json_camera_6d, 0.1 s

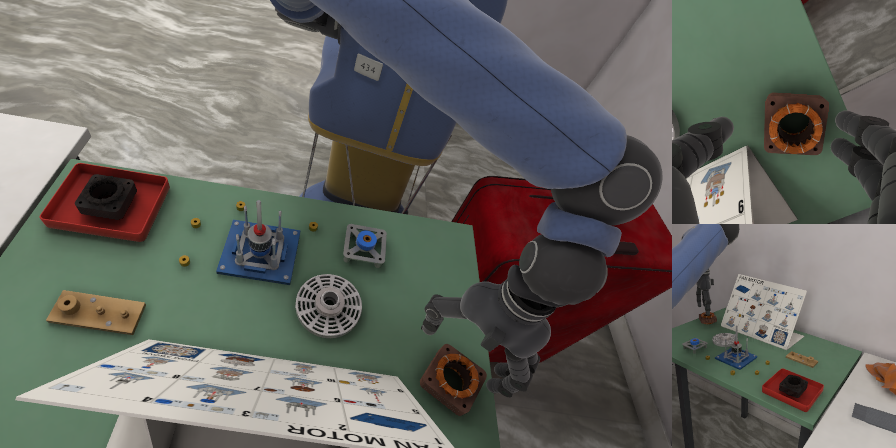R 202 198 627, -12 58 80, 79 55 -28, 101, tips 0 -62 177, 15 61 178, -15 61 178. Base. Camera 688, 13 -59 -80
{"arm": {"position": [0.202, 0.198, 0.627], "rotation": [0.605, -0.600, 0.523, 0.787, 0.550, -0.281], "gripper": 0.101, "thumb": [0.000, -0.062, 0.177], "index": [0.015, 0.061, 0.178], "middle": [-0.015, 0.061, 0.178]}, "base": [0.000, 0.000, 0.000]}

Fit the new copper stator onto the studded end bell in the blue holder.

{"arm": {"position": [0.205, 0.217, 0.615], "rotation": [0.605, -0.600, 0.524, 0.787, 0.549, -0.280], "gripper": 0.102, "thumb": [0.000, -0.063, 0.177], "index": [0.015, 0.061, 0.178], "middle": [-0.015, 0.061, 0.178]}, "base": [0.000, 0.000, -0.001]}
